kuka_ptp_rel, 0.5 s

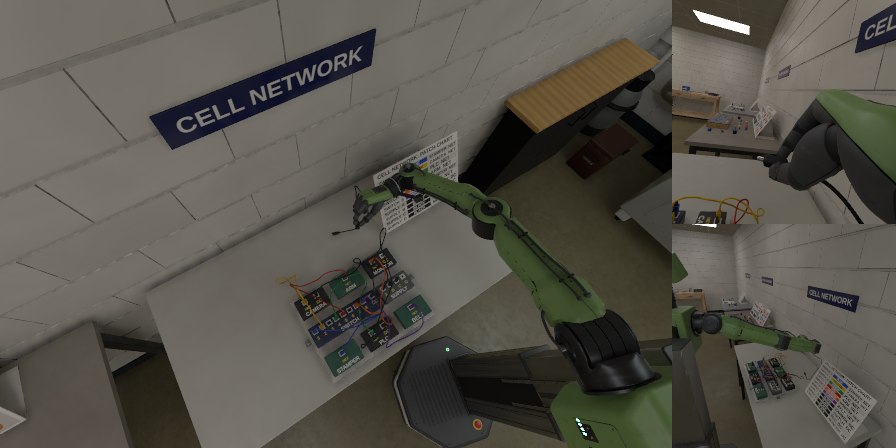R joints -16 73 34 72 94, 374 -652 1193, 59 43 -68, 79 -12 60, 1, tips 17 36 125, 16 59 125, 6 45 63, -11 43 57. Torso joints 927. Base. Camera 584 -256 2116, -13 -40 -91, -96 27 2

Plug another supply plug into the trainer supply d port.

PTP_REL {A1 -6.30, A2 -0.57, A3 2.78, A4 10.15, A5 -19.69}
GRIP(0.0)
SET_index({index_x -0.1, index_y -1.0, index_z -0.9})
